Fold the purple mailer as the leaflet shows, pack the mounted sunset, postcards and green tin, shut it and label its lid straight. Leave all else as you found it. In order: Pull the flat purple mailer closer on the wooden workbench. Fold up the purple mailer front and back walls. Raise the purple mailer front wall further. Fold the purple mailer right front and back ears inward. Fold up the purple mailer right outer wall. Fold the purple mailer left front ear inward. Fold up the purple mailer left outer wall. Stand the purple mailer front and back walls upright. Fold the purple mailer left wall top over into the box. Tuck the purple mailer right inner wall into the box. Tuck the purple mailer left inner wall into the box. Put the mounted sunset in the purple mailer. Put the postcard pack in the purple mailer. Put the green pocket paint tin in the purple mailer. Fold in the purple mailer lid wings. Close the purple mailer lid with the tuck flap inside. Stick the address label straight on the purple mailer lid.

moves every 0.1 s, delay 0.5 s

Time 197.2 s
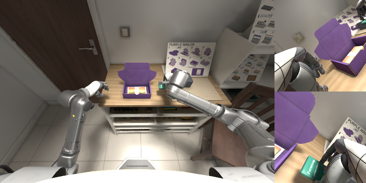C550 R547632377500599514507486599029t514520634i515581635m507549568r489547560e613607295 L447628359517591538462542418027t515471634i525428635m507428635r489427632e418643249 E500550

R449506509t503543485e455503516
R452506511t503543485e456500515
R470504507t502543485e473499509
R490501502t502543485
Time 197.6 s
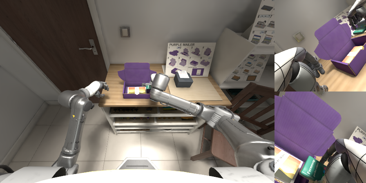C550 R526633378500598518506482598029t514520634i515581635m507549568r489547560e599611301 L447628359517591538462542418027t515471634i525428635m507428635r489427632e418643249 E500550

Rt502543485
Rt502543485
Rt502543485
Rt502543485
